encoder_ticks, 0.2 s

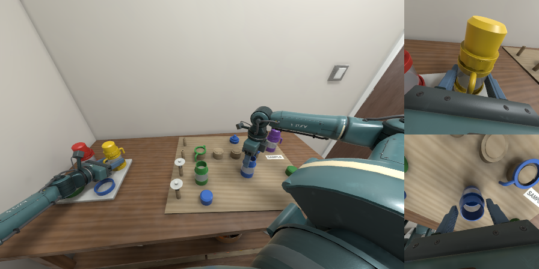R joints 85 95 -92 114 -93 83 6, 331 -462 917, 0 -1 -100, 23 -97 1, 64. L joints 68 15 -91 42 -6 20 -101, 716 23 880, 62 -73 -30, -76 -64 -1, 57. Torso joints 387. Base. Head -35 34. Camera 102 -51 1334, 68 -47 -56, -57 -82 0
3010,3128,1001,3346,987,2993,2115,64,2825,2223,1010,2530,1985,2274,897,57,387,0,0,2048,1652,2434

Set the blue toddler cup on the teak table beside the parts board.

3010,3128,1001,3346,987,2993,2115,64,2821,2222,1011,2526,1984,2276,894,48,387,0,0,2048,1653,2434
